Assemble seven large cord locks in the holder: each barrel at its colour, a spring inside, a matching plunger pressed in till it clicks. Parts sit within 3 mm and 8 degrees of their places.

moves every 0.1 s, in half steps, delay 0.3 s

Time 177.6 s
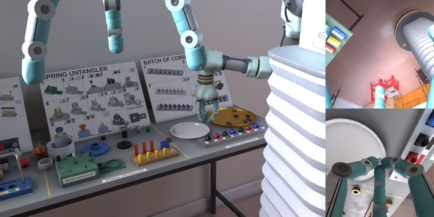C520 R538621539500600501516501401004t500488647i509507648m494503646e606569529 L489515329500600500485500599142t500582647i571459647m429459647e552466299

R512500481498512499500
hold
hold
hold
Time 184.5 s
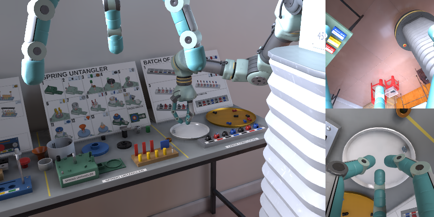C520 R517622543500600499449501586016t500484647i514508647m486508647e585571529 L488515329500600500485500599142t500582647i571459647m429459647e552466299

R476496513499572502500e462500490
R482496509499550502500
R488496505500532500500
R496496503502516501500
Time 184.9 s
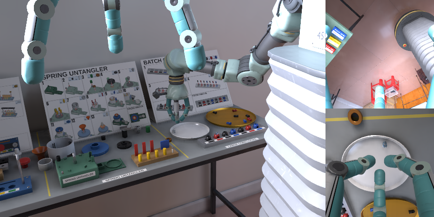C520 R509622548500600500518500598016t500484647i514508647m486508647e577570527 L488515329500600500485500599142t500582647i571459647m429459647e552466299

hold
hold
hold
R502514496500500500500
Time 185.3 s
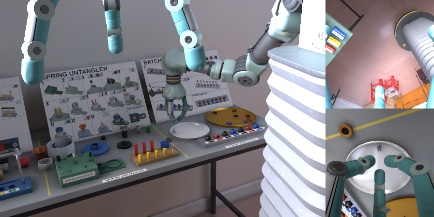C520 R507622549500600500537500593016t500484647i514508647m486508647e573570527 L488515329500600500485500599142t500582647i571459647m429459647e552466299

R502530496
R502542496
R502540496
R504536497
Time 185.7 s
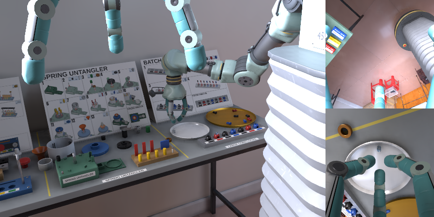C520 R507623549500600500537500593016t500484647i514508647m486508647e574571526 L489515329500600500485500599142t500582647i571459647m429459647e552466299

R503530499
R503522499
R501514498
R502508496
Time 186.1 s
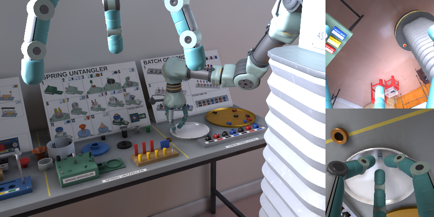C520 R507631549500600500537500593016t500484647i514508647m486508647e573573524 L488515329500600500485500599142t500582647i571459647m429459647e552466299

hold
R503498499
hold
hold
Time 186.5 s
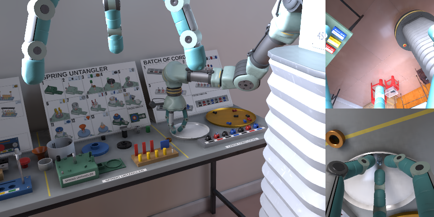C520 R507634549500600500537500593016t500484647i514508647m486508647e573573523 L489515329500600500485500599142t500582647i571459647m429459647e552466299

hold
Rt500505500i496498500m504498500
Ri496497500
Rt500506500i495497500m504497500
Ri497498500m505497500
Rt500500499i500500499
Rm505497500
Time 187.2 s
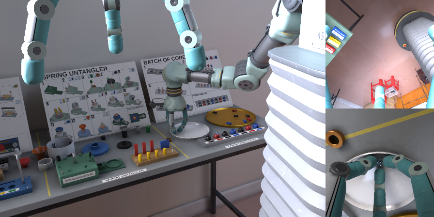C520 R507634549500600500537500593012t500486647i512507647m488507647e573573523 L488515329500600500485500599142t500582647i571459647m429459647e552466299

Rt500504499i496497499m502499499
Rt500505499i496497499
R501494498t500504499
R501480498m501499499
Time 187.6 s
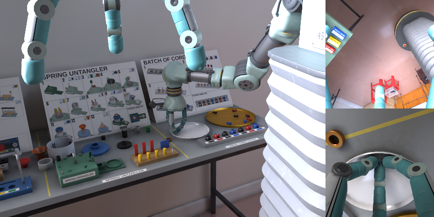C520 R507634549500600500537500593006t500488647i511507647m493504647e573573523 L489515329500600500485500599142t500582647i571459647m429459647e552466299

R504462497
R507442495
R517434488500498500500
R542442469500490500500
